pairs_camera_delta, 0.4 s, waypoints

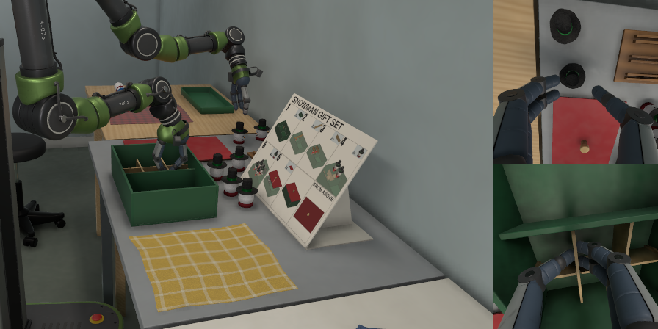R -226 16 1520, -18 93 33, -92 -4 -39, 0, tips 0 -8 145, 12 7 147, -12 7 146. L -17 -199 1862, 5 91 41, 36 37 -86, 45, tips 0 32 146, 12 -30 147, -12 -30 147. Base. Camera 636, 8 -93 -37

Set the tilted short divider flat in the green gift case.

R: position x=-1 y=+2 z=+1 rotation rx=+0.0 ry=+0.0 rz=+0.0 thumb thumb_x=+0 thumb_y=+8 thumb_z=-3 index index_x=+0 index_y=-8 index_z=-3 middle middle_x=+0 middle_y=-7 middle_z=-3 | L: position x=+0 y=+0 z=+0 grip=+1 thumb thumb_x=+0 thumb_y=+0 thumb_z=+0 index index_x=+0 index_y=+0 index_z=+0 middle middle_x=+0 middle_y=+0 middle_z=+0 | base forward=+0 left=+0 turn_left=+0.0
